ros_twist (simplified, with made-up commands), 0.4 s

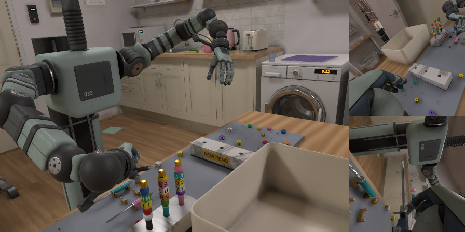R 527 -161 82, -5 65 -76, -82 40 40, 3, tips 15 28 90, 15 48 92, 5 38 54, -8 35 48. L 470 267 217, -15 -31 -94, -90 43 1, 81, tips 13 10 103, 18 -89 104, 3 -89 105, -11 -90 102. Base. Camera 1002 -510 410, -66 68 -32, 74 67 -8

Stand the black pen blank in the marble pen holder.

right_twist: {linear: {x: 0.027, y: 0.058, z: 0.046}, angular: {x: 0.00, y: 0.87, z: -0.89}}
right_gripper: {position: 0.000}
right_thumb: {thumb_x: -0.001, thumb_y: 0.003, thumb_z: -0.001}
right_index: {index_x: 0.000, index_y: -0.003, index_z: -0.003}
right_middle: {middle_x: 0.000, middle_y: 0.000, middle_z: 0.000}
right_ring: {ring_x: 0.000, ring_y: 0.000, ring_z: 0.000}
left_twist: {linear: {x: 0.000, y: 0.000, z: 0.000}, angular: {x: 0.00, y: 0.00, z: 0.00}}
left_gripper: {position: 0.081}
left_thumb: {thumb_x: 0.000, thumb_y: 0.000, thumb_z: 0.000}
left_index: {index_x: 0.000, index_y: 0.000, index_z: 0.000}
left_middle: {middle_x: 0.000, middle_y: 0.000, middle_z: 0.000}
left_ring: {ring_x: 0.000, ring_y: 0.000, ring_z: 0.000}
cmd_vel: {linear: {x: 0.000, y: 0.000}, angular: {z: 0.000}}
